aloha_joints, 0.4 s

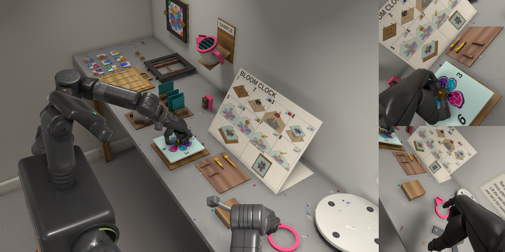R joints 111 76 -89 124 86 -67 26, 436 -266 134, 0 0 -100, 91 42 0, 61, tips 15 -5 125, 15 99 125, 6 43 74, -10 41 65, -21 39 59. L joints 111 67 -109 116 70 -52 40, 497 267 35, -1 0 -100, -96 29 1, 14, tips 17 -26 107, 17 -67 108, 7 -43 74, -10 -41 65, -22 -40 58. Torso joints 218. Base. Camera -8 -670 979, 40 67 -63, 86 -51 0
[1.934, 1.174, -1.906, 2.020, 1.217, -0.907, 0.694, 0.15, 0.017, -0.026, 0.107, 0.017, -0.067, 0.108, 0.007, -0.043, 0.074, -0.010, -0.041, 0.065, -0.022, -0.040, 0.058, 1.941, 1.326, -1.545, 2.167, 1.503, -1.173, 0.459, 0.63, 0.015, -0.005, 0.125, 0.015, 0.099, 0.125, 0.006, 0.043, 0.074, -0.010, 0.041, 0.065, -0.021, 0.039, 0.059, 0.218, 0.000, 0.000, 0.000]

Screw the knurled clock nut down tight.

[1.891, 0.972, -1.871, 2.071, 0.970, -1.452, 1.692, 0.15, 0.017, -0.025, 0.107, 0.017, -0.067, 0.108, 0.007, -0.044, 0.073, -0.010, -0.040, 0.065, -0.022, -0.039, 0.060, 1.933, 1.326, -1.551, 2.167, 1.497, -1.164, 0.460, 0.64, 0.015, -0.006, 0.124, 0.015, 0.098, 0.125, 0.006, 0.043, 0.074, -0.010, 0.041, 0.065, -0.021, 0.039, 0.059, 0.220, 0.000, 0.000, 0.000]
